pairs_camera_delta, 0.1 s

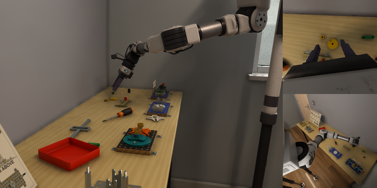R -137 -36 1370, -52 85 13, -12 -22 97, 67. Base. Camera 350, 3 -97 -23

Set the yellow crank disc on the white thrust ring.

position x=-9 y=+10 z=+8 rotation rx=+0.4 ry=-0.4 rz=+0.4 | base forward=+0 left=+0 turn_left=+0.0
